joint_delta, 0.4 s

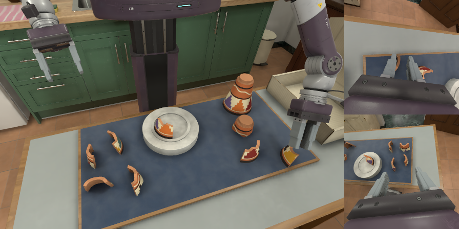R joints 60 17 50 125 112 50 -16, 305 -301 235, 68 22 -70, 30 -95 0, 70. L joints 27 53 75 12 -114 -33 -85, 570 319 94, 55 -28 -78, -13 -96 25, 29. Torso joints 919. Camera 824 -108 561, -68 15 -72, 20 98 1

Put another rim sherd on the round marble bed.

R499490490512495497510500 L489541445546562533460500 T494
